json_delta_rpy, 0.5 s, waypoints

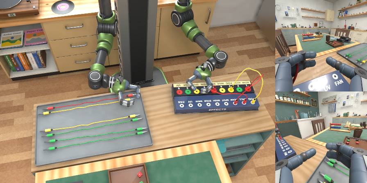R 530 -178 166, 86 49 -14, 50 -87 3, 22, tips 0 -21 130, 12 19 130, -12 19 130. L 556 135 162, 82 -56 -11, -57 -82 -7, 22, tips 0 20 129, 12 -19 130, -12 -19 130. Base. Camera 1248 -372 1269, -57 16 -81, 27 96 0

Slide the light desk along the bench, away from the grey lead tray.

{"right": {"position": {"x": -0.3, "y": 0.9, "z": 0.3}, "thumb": {"thumb_x": 0.0, "thumb_y": -0.1, "thumb_z": -0.1}, "index": {"index_x": 0.0, "index_y": 0.5, "index_z": 0.0}, "middle": {"middle_x": 0.0, "middle_y": 0.3, "middle_z": 0.0}}, "left": {"position": {"x": -0.3, "y": 0.8, "z": 0.3}, "grip": 0.09, "thumb": {"thumb_x": 0.0, "thumb_y": 0.3, "thumb_z": -0.2}, "index": {"index_x": 0.0, "index_y": 0.2, "index_z": 0.0}, "middle": {"middle_x": 0.0, "middle_y": 5.5, "middle_z": -0.3}}, "base": {"forward": -6.7, "left": -41.0, "turn_left": -9.7}}
